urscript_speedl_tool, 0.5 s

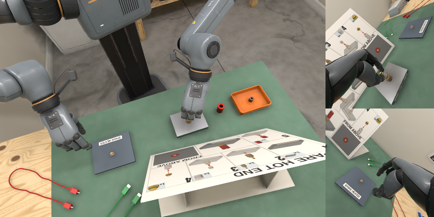R -300 510 172, 1 100 -5, 43 -5 -90, 24, tips 17 18 123, 26 74 125, 6 44 75, -13 41 67. L 24 568 269, -2 100 -4, 25 4 97, 0, tips 16 -34 123, 24 -57 124, 6 -43 67, -13 -41 59. Base. Camera 653, -10 88 46, 99 11 0

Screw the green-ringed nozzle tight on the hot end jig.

speedl(in_tool([0.000, 0.000, 0.000, 0.00, 0.00, 0.00]), a=5) # right
rq_move(191) # right
set_thumb([0.000, 0.000, 0.000]) # right
set_index([0.000, 0.000, 0.000]) # right
set_middle([0.000, 0.000, 0.000]) # right
set_ring([0.000, 0.000, 0.000]) # right
speedl(in_tool([-0.001, -0.004, -0.001, -0.01, 0.06, 1.25]), a=5) # left
rq_move(255) # left
set_thumb([0.000, 0.000, 0.000]) # left
set_index([0.000, 0.000, 0.000]) # left
set_middle([0.000, -0.001, -0.003]) # left
set_ring([0.000, -0.002, -0.002]) # left
set_base([0.000, 0.000, 0.000])
